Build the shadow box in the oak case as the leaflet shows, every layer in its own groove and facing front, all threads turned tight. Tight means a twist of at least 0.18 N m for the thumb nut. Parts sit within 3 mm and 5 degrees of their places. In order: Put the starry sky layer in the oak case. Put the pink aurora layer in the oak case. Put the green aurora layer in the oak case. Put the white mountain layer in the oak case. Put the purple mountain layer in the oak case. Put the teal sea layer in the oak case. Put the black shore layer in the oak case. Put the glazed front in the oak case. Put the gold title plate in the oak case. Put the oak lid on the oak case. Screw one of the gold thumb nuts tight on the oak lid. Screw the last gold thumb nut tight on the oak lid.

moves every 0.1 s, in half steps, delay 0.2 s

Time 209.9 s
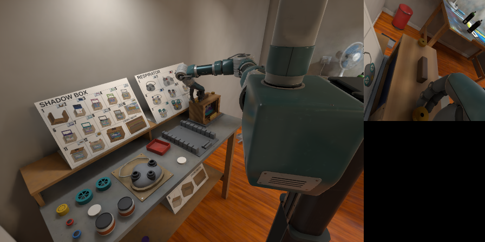C530 R519610506499600500582500557023t515528624i524566625m506566625r490543556l478542551e576549462

R503500495502382500500e598556454
R501502496500382500500t500498500i499499500r500498505l500498504
R503500497502386500500t500501500r500497510l501498508e574524455
R501500498502390501500t501507499i499496499m500497499r500498507l501498506e558494466
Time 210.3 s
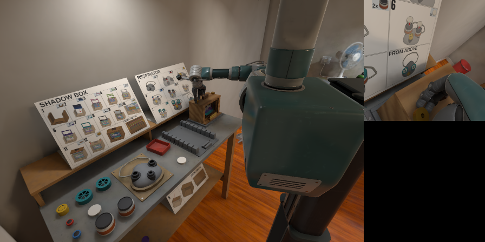C530 R519610506500600500513500599023t515528624i524565625m506566625r490543556l478542551e596558455

R502498500t501514497i499493498m500494498r500500501l501500500e529472485
R502496500500510502500t501514496i499492498m500493497r500500497e499472504
R500498498499570502500t500514496i499491498m500492498r500500497
R498500499499602502500r500500497l500500498
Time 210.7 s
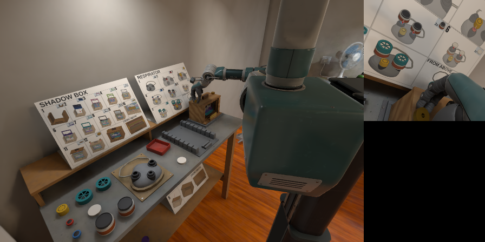C530 R519610506500600501447500585019t516531624i524564625m506565625r490540564l479539557e608557448

R500500498498614500500l500500498e422488544
R500500498498618500500r500501497l500501498
R501498498498620500500t502512496i499493498m500493497l500501498
R501500498498620499500t502512497i499494498r500501498l500501498
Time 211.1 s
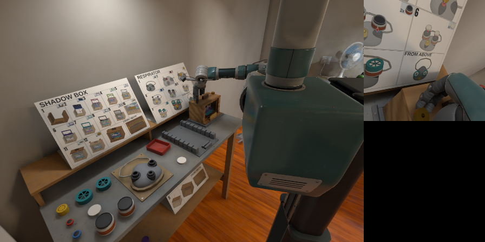C530 R519610506499600500505500600018t515531624i524563625m506565625r490540560l479540554e598554454

R503500495496620499500t502511497m500494498r500501498
R503498495496620499500t501510497i499495498m500495498l500501499
R503500495498618499500r499501499l500501499
R503498495498618499500r499501499
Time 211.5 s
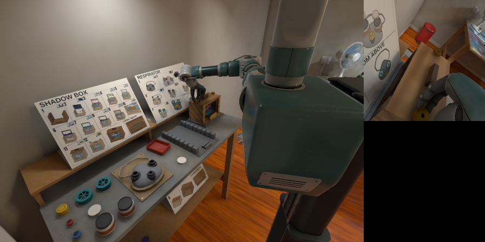C530 R519610506499600501577501563018t515531624i524563625m506564625r490542557l478541552e578549461

R503498495498618500500t501508498i499496499m500497499
R503498497498618500500t500503500i499499500m500499500r501500500
R503498497500602500500t500499500i500501500m500501500
R503498495500526500500i500502500m500502500
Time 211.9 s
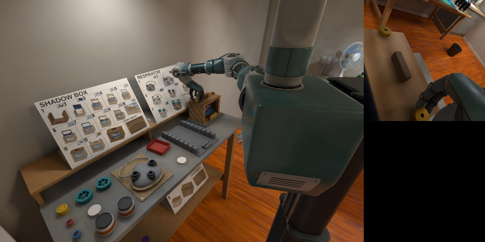C530 R520610507500600500599500485018t516530624i524563625m506564625r490543556l478542551e561547463

R503498495502440501500t500499500
R503498495502392501500
R501498496502382500500
R499498496501382498500
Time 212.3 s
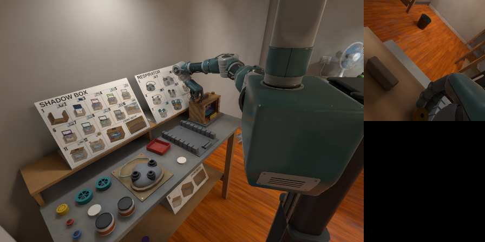C530 R520610507500600500593500463022t516528624i524565625m506566625r491542556l478542551e558547463

R499498496501382498500t500501499
R501498496502382500500
R501498496502390500500
R501498496502428500500
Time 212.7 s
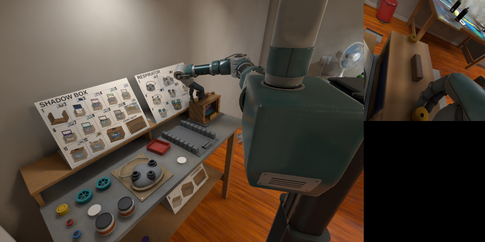C530 R520610506500600500590500544023t516528624i524566625m506566625r491542556l478542551e572548462

R501500498500470500500m500499500
R500500498
hold
R500498498500494500500
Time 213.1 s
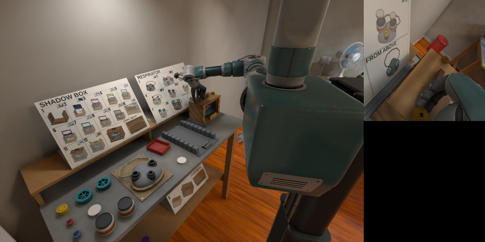C530 R520610506500600500555500584023t516528623i524566625m506566625r491542556l478542551e585550460

R501498498500454500500
R502498500500412500500
R505498497502388501500e593508459
R503496497502384501500t499497501i499498500m500501500r499498510l501497509
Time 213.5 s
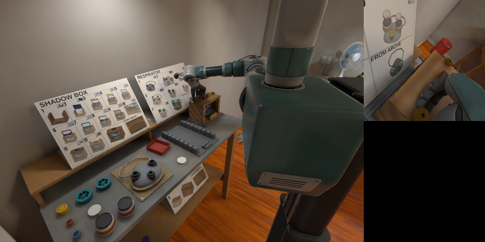C530 R519610506500600500544500590023t516528623i524566625m506566625r491542556l478542551e588550459

R501498498502390501500t499501500i499499500m500499500
R499498496502396500500t500508498i499496499m500496498r499499505l500499505
R500498498502446501500t501516496i499493498m500492497r500500497l500501498
R500498500500520502500i499493498r500500497l501500497
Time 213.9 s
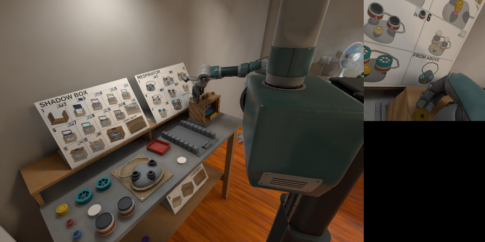C530 R519610506500600500468501595024t515527624i524565625m506566625r490540564l479539558e604550451

R500498498499574502500t500514496i499493498m500493498r500500497l501501498
R498498500499600502500r500500497l501501498
R500498500500612500500t501514496m499492498l500500498
R500498500500620500500t502514496r500501497l500500498
